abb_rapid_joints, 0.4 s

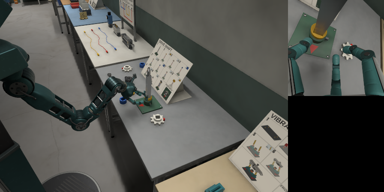R joints 37 27 113 30 -95 93, 534 -306 98, 44 -55 -71, -70 -71 12, 54, tips 0 -70 152, 24 14 153, -7 4 152. Torso joints 586. Base. Camera -241 -777 839, 68 40 -62, 52 -86 1
MoveAbsJ [36.9,26.6,113.4,29.9,-94.7,93.3], vmax, fine, tool0;
g_MoveTo 53.6;
Set_thumb [0.0,-69.9,152.4];
Set_index [23.8,13.8,152.6];
Set_middle [-6.9,4.0,152.2];
Set_torso [585.9];
Set_base [0.0,0.0,0.0];

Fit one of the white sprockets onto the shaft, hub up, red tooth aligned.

MoveAbsJ [50.4,32.9,98.4,50.0,-101.2,70.9], vmax, fine, tool0;
Set_thumb [0.0,-69.8,152.5];
Set_index [24.0,13.9,152.6];
Set_middle [-6.2,3.8,152.4];
Set_base [-0.1,0.0,0.0];
